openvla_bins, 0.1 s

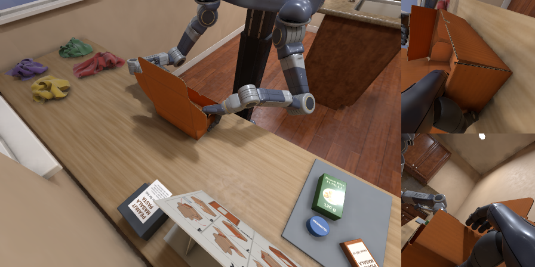R -144 -225 823, 67 74 3, 36 -28 -89, 83, tips 16 -11 123, 21 87 125, 4 87 125, -12 87 122, -28 86 109. L 25 -30 807, -34 82 46, 77 53 -36, 3, tips 16 -31 124, 21 -49 123, 2 -49 125, -12 -51 121, -28 -50 110. Base. Camera 638, -2 -61 -79

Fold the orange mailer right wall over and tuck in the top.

127 128 129 128 128 128 202 128 132 129 128 130 129 128 131 128 128 130 128 128 129 128 128 128 128 128 128 128 1 128 128 128 128 128 128 128 128 128 128 128 128 128 128 128 128 128 128
